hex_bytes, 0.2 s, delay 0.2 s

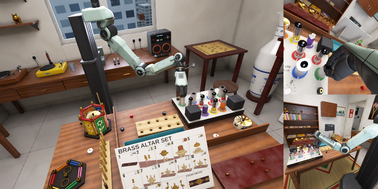R 235 663 931, 1 100 0, -15 0 -99, 14, tips 20 40 149, 31 72 150, 9 73 150, -13 48 80. Base. Camera 818, -6 56 82, 99 10 0

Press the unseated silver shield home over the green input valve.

800800800800800800D9D7F983F7F37FE7DE7F37F27F97FD800800800800800800
